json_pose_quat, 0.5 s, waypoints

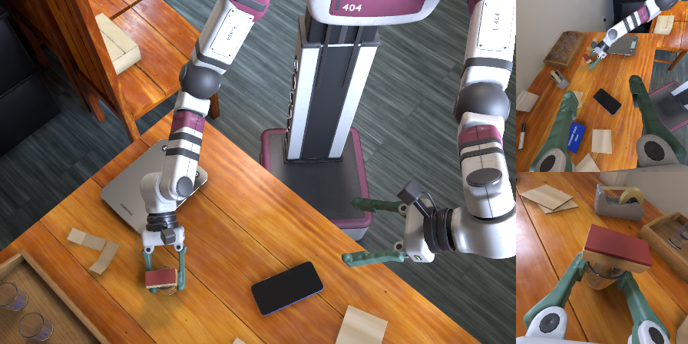R 533 -440 793, 88 4 -47, 5 -100 1, 41. L 539 -85 1093, -23 -78 -58, -96 29 0, 84. Camera 810 -270 1841, -46 3 -89, 5 100 1
{"right": {"position": [0.533, -0.440, 0.793], "rotation": [0.010, -0.858, -0.022, -0.513], "gripper": 0.041}, "left": {"position": [0.539, -0.085, 1.093], "rotation": [0.366, 0.531, -0.713, 0.274], "gripper": 0.084}}

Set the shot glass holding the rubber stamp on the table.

{"right": {"position": [0.533, -0.441, 0.793], "rotation": [0.010, -0.858, -0.023, -0.514], "gripper": 0.074}, "left": {"rotation": [0.366, 0.530, -0.714, 0.275]}}
